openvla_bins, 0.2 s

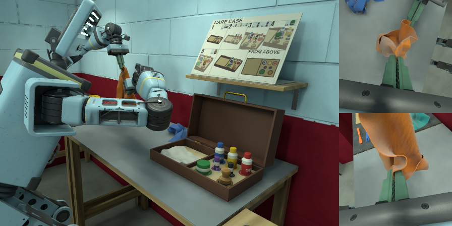R -210 -108 1277, -46 34 82, 84 -11 53, 2. L -261 -254 1340, 23 97 -1, -72 16 -67, 2. Base. Camera 477, 3 -97 -25

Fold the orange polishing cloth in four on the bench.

130 123 122 114 126 117 1 123 132 129 130 128 131 1 128 128 128
